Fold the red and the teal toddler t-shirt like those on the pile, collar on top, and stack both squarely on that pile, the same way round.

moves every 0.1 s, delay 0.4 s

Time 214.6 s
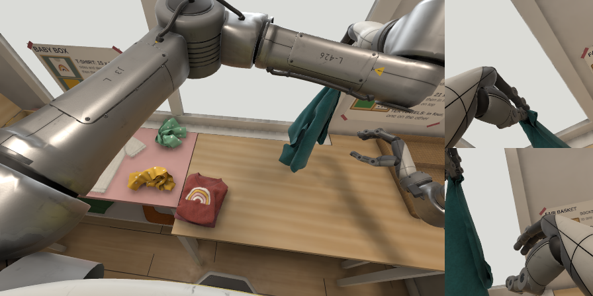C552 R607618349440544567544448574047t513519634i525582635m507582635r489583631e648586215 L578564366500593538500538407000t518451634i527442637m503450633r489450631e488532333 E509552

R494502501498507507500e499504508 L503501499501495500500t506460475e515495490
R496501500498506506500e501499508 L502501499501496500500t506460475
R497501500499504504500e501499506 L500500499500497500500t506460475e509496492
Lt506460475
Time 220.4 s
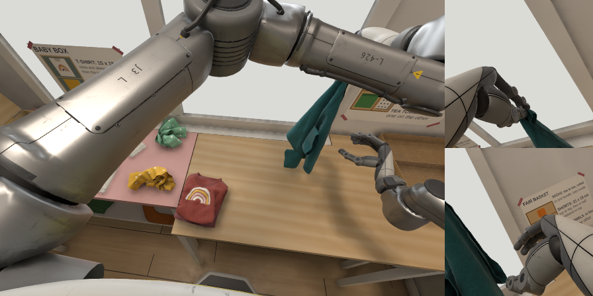C552 R603622352447534577571467563047t513519634i525582635m507582635r489583631e647589221 L582566367493593537516538409000t519449633i528440637m503450633r489451631e499526326 E509552

R488505515 Lt505462476
R488505514 Lt505462476
R489505513 Lt505462476
R490505511 Lt505462476
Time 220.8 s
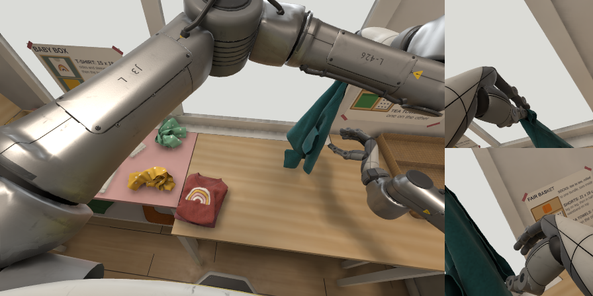C552 R598625360447534577571467563047t513519634i525582635m507582635r489583631e645594229 L582566367493593537516538409000t519448633i528440637m503451633r489451631e499526325 E509552

R491504510 Lt505462476
R493502507 Lt505462476
R495501505 Lt505462476
Lt505462476
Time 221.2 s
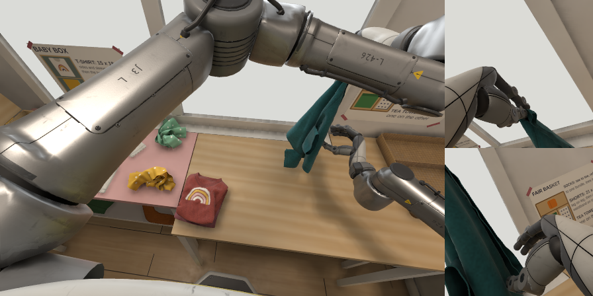C552 R593628367447534577571467563047t513519634i525582635m507582635r489583631e642599236 L582566367493593537516538409000t519448633i528440637m503451633r489451631e499526325 E509552

Lt505462476
Lt505462476
Lt505462476
Lt505462476
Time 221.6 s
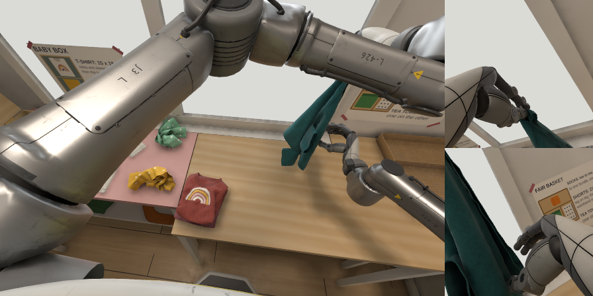C552 R591629370447534577571467563047t513519634i525582635m507582635r489583631e640601240 L582566367493593537516538409000t519448633i528440637m503451633r489451631e499526325 E509552

Lt505462476
Lt505462476
Lt505462476
Lt505462476
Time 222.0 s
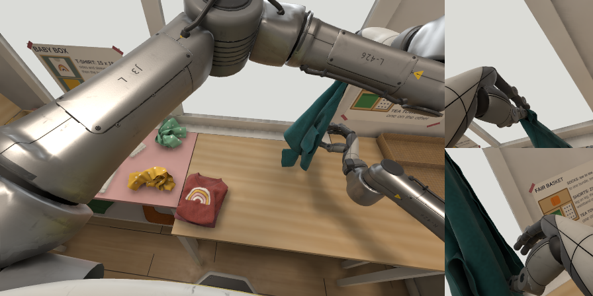C552 R591629370447534577571467563047t513519634i525582635m507582635r489583631e640601240 L582566367493593537516538409000t519448633i528440637m503451633r489451631e499526325 E509552

Lt505462476
Lt505462476
Lt505462476
Lt505462476
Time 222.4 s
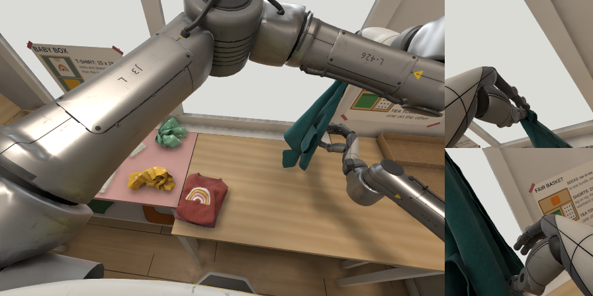C552 R591629370447534577571467563047t513519634i525582635m507582635r489583631e640601240 L582566367493593537516538409000t519448633i528440637m503451633r489451631e499526325 E509552

Lt505462476
Lt505462476
Lt505462476
Lt505462476
Lt505462476
Lt505462476
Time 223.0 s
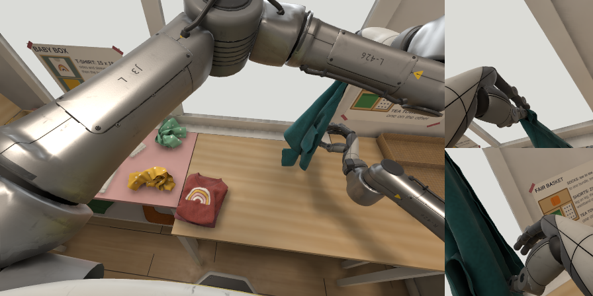C552 R591629370447534577571467563047t513519634i525582635m507582635r489583631e640601240 L582566367493593537516538409000t519448633i528440637m503451633r489451631e499526325 E509552

Lt505462476
R499499500 Lt505462476
R500499501 Lt505462476
R500499502 Lt505462476
R501499504 Lt505462476
R501500505 Lt505462476
R500500505 Lt505462476
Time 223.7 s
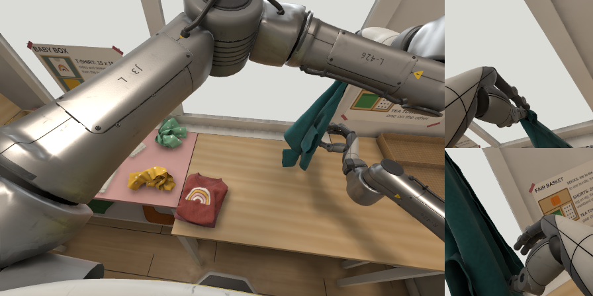C552 R591629370447534577571467563047t513519634i525582635m507582635r489583631e640601240 L582566367493593537516538409000t519448633i528440637m503451633r489451631e499526325 E509552

R498500505 Lt505462476
R497500505 Lt505462476
R496501504 Lt505462476
R495502504 Lt505462476
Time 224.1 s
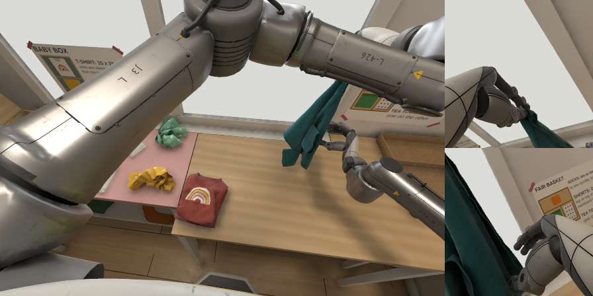C552 R592630372447534577571467563047t513519634i525582635m507582635r489583631e640601242 L582566367493593537516538409000t519448633i528440637m503451633r489451631e499526325 E509552

R494501503 Lt505462476
R495500502 Lt505462476
R497500500 Lt505462476
Lt505462476
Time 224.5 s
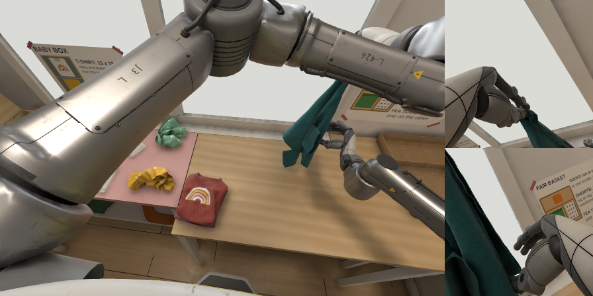C552 R591630375447534577571467563047t513519634i525582635m507582635r489583631e639602244 L582566367493593537516538409000t519448633i528440637m503451633r489451631e499526325 E509552

Lt505462476
Lt505462476
Lt505462476
Lt505462476
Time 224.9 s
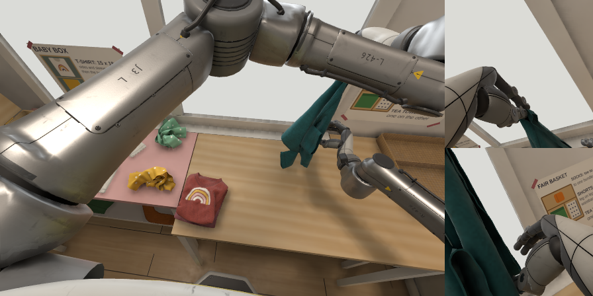C552 R590631376447534577571467563047t513519634i525582635m507582635r489583631e638603246 L582566367493593537516538409000t519448633i528440637m503451633r489451631e499526325 E509552

Lt505462476
Lt505462476
Lt505462476
Lt505462476
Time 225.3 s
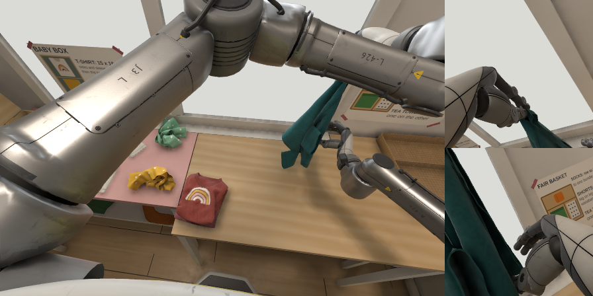C552 R590631376447534577571467563047t513519634i525582635m507582635r489583631e638603246 L582566367493593537516538409000t519448633i528440637m503451633r489451631e499526325 E509552

Lt505462476
Lt505462476
Lt505462476
Lt505462476
Lt505462476
Lt505462476
Lt505462476
Lt505462476
Lt505462476
Lt505462476
Lt505462476
Rt501503500i500498500m500498500r500498500 Lt505462476
Rt501506500i500495500m500495500r500495500 Lt505462476
Ri500495500m500495500r500495500 Lt505462476
Rt501505500i500495500m500495500r500495500 Lt505462476
Rt501505500i500495500m500495500r500495500 Lt505462476
Ri500495500m500495500r500495500 Lt505462476
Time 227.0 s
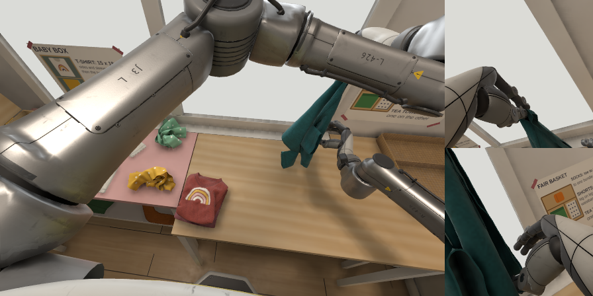C552 R590631376447534577571467563045t514520634i525581635m507581635r489582632e638603246 L582566367493593537516538409000t519448633i528440637m503451633r489451631e499526325 E509552

Rt501505500i500495500m500495500r500495500 Lt505462476
Rt501505500i500495500m500495500r500495500 Lt505462476
Rt501505500i500495500m500495500r500495500 Lt505462476
Rt501504500i500495500m500494500r500494500 Lt505462476
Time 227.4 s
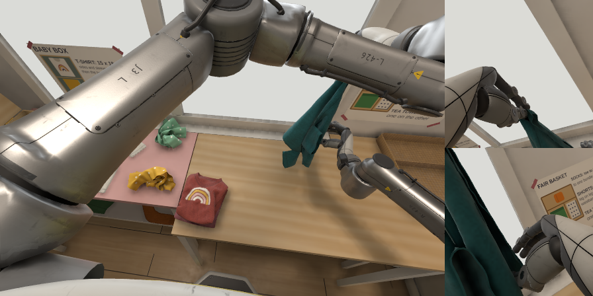C552 R590631376447534577571467563031t515527634i525574635m507574636r489576632e638603246 L582566367493593537516538409000t519448633i528440637m503451633r489451631e499526325 E509552

Rt501504500i500495500m500494500r500495500 Lt505462476
Rt501505500i500495500m500494500r500494500 Lt505462476
Rt501505500i500494500m500494500r500494500 Lt505462476
Rt501505500i500494500m500494500r500494500 Lt505462476
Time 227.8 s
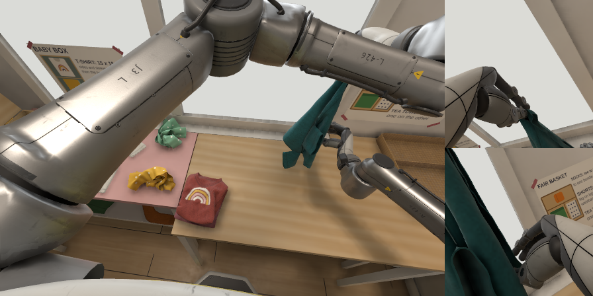C552 R590631376447534577571467563019t516532634i525568636m507568636r489569632e638603246 L582566367493593537516538409000t519448633i528440637m503451633r489451631e499526325 E509552

Rt501505500i500494500m500494500r500494500 Lt505462476
Rt501505500i500494500m500494500r500494500 Lt505462476
Rt501505500i500494499m500494499r500494500 Lt505462476
Rt501505500i500493498m500494499r500494500 Lt505462476
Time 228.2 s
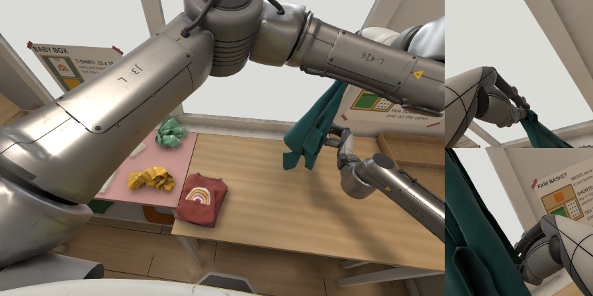C552 R590631376447534577571467563007t516538634i525561636m507560636r489562632e638603246 L582566367493593537516538409000t519448633i528440637m503451633r489451631e499526325 E509552

Rt501507500m500495499 Lt505462476
Rt502513495i498493497m499494497 Lt505462476
Rt504531486i495484493m499489494 Lt505462476
Rt506545475i492475488m498483491 Lt505462476
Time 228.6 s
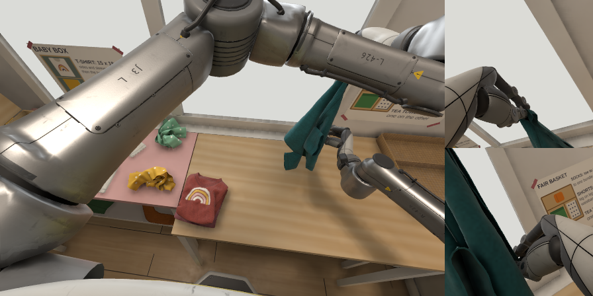C552 R590631376447534577571467563000t517541635i525555636m507555636r489554632e638603246 L582566367493593537516538409000t519448633i528440637m503451633r489451631e499526325 E509552

Rt507548473i492474487m498483491 Lt505462476
Rt507547473 Lt505462476
Rt507547473 Lt505462476
R498499500t507547473m498484490 Lt505462476
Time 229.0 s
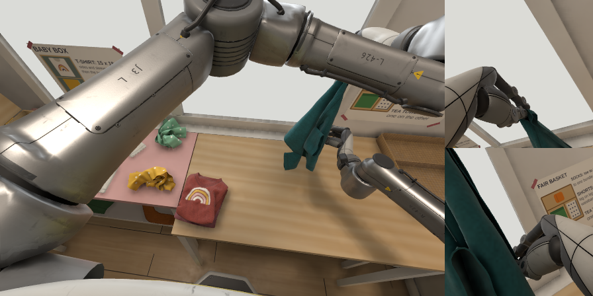C552 R590631376447534577571467563000t517541635i525554635m507554637r489551632e638603246 L582566367493593537516538409000t519448633i528440637m503451633r489451631e499526325 E509552

R497500501t507547473 Lt505462476
R497500501t507547473 Lt505462476
R497500501t507547473 Lt505462476
R497500501t507547473 Lt505462476
R497500501t507547473 Lt505462476
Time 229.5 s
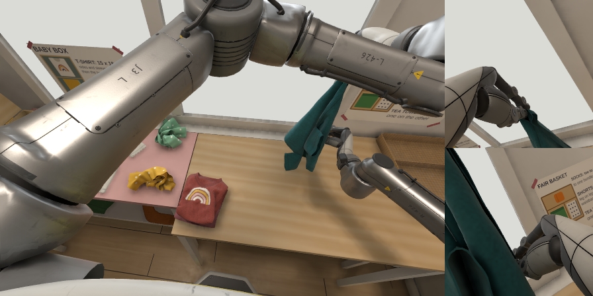C552 R589631376447534577571467563000t517542635i526552635m506554637r489551632e638603246 L582566367493593537516538409000t519448633i528440637m503451633r489451631e499526325 E509552

R496500501t507547473 Lt505462476
Rt507547473 Lt505462476
R498499500t507547473 Lt505462476
Rt507547473 Lt505462476
